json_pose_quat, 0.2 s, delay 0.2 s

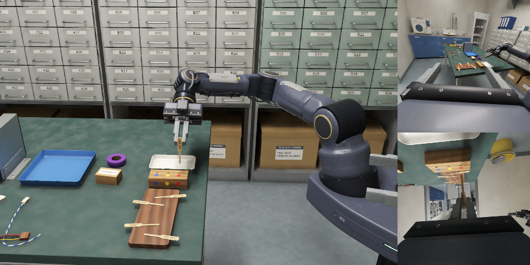R 422 -463 132, 60 66 -46, -75 67 -2, 11. L 387 80 270, 48 -87 -7, -88 -48 1, 110. Camera 995 359 653, -55 -71 -44, -79 62 -1
{"right": {"position": [0.422, -0.463, 0.132], "rotation": [0.479, -0.354, 0.777, 0.204], "gripper": 0.011}, "left": {"position": [0.387, 0.080, 0.270], "rotation": [0.350, 0.631, -0.370, 0.585], "gripper": 0.110}}

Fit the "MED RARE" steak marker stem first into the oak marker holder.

{"right": {"position": [0.428, -0.463, 0.111], "rotation": [0.488, -0.347, 0.770, 0.223], "gripper": 0.000}}
